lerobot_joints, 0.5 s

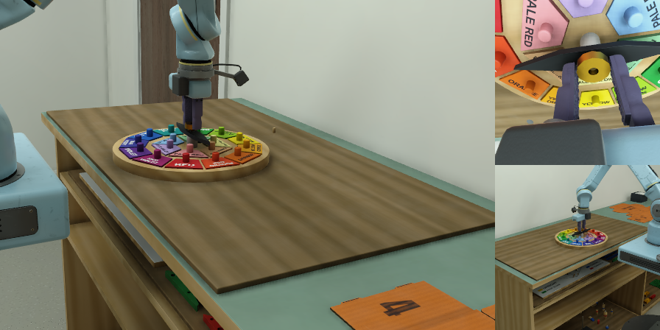R joints 11 42 38 119 -58 40 -133, 486 129 842, 1 0 -100, -4 100 0, 28. Torso joints 495. Base. Camera 3 -894 1126, 48 82 -31, 87 -50 4
{"j1.pos": 11.2, "j2.pos": 42.4, "j3.pos": 37.6, "j4.pos": 118.7, "j5.pos": -57.6, "j6.pos": 39.7, "j7.pos": -132.7, "grip.pos": 39, "t1.pos": 494.7, "forward.pos": 0.0, "left.pos": 0.0, "turn_left.pos": 0.0}

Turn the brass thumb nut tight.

{"j1.pos": -1.0, "j2.pos": 37.3, "j3.pos": 22.4, "j4.pos": 120.9, "j5.pos": -39.7, "j6.pos": 30.9, "j7.pos": -78.3, "grip.pos": 0, "t1.pos": 494.2, "forward.pos": 0.0, "left.pos": 0.2, "turn_left.pos": 0.0}
